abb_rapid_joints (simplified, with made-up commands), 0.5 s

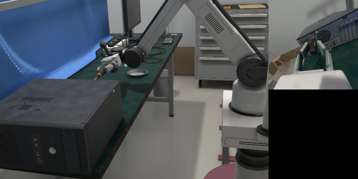R joints 11 41 142 90 103 107, 658 126 149, -4 100 0, 95 4 -30, 27. Torso joints 111. Camera 163 1339 563, 26 -89 -37, -96 -26 -6
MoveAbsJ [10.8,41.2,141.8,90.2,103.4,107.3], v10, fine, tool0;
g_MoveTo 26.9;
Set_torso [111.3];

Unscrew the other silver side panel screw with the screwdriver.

MoveAbsJ [10.9,41.0,142.3,90.3,103.1,107.3], v10, fine, tool0;
g_MoveTo 0.0;
